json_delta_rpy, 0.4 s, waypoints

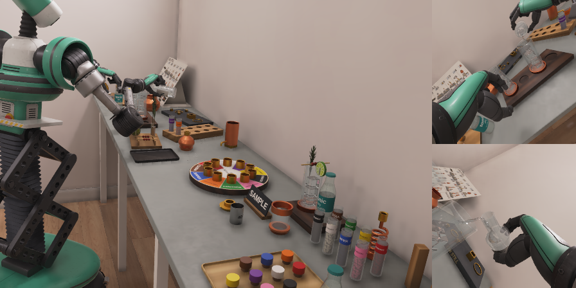R 629 -250 190, 74 -38 -55, 63 12 77, 49, tips 16 13 124, 24 76 126, 7 76 125, -10 43 56, -22 42 51. L 633 53 144, 14 -22 -97, -55 79 -26, 40, tips 15 -19 124, 24 -75 125, 6 -75 125, -10 -40 66, -21 -39 60. Base. Camera -1133 -1315 568, 88 37 -30, 41 -91 7

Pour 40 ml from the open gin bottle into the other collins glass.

{"right": {"position": {"x": -0.8, "y": -0.1, "z": 2.1}, "rotation": {"roll": -0.8, "pitch": -0.1, "yaw": 0.0}, "grip": 0.35, "thumb": {"thumb_x": 1.2, "thumb_y": 31.0, "thumb_z": -7.0}, "index": {"index_x": -1.5, "index_y": -13.6, "index_z": -2.3}, "middle": {"middle_x": -0.8, "middle_y": -15.5, "middle_z": -4.3}, "ring": {"ring_x": -0.1, "ring_y": 0.2, "ring_z": -0.1}, "little": {"little_x": 0.4, "little_y": 0.0, "little_z": -0.1}}, "left": {"position": {"x": -0.4, "y": 0.0, "z": 0.5}, "thumb": {"thumb_x": -0.4, "thumb_y": 0.7, "thumb_z": 0.1}, "index": {"index_x": 0.0, "index_y": 0.2, "index_z": 0.0}, "middle": {"middle_x": 0.0, "middle_y": 0.4, "middle_z": -0.3}, "little": {"little_x": 0.7, "little_y": -0.1, "little_z": -0.7}}, "base": {"forward": 0.0, "left": 0.1, "turn_left": 0.0}}
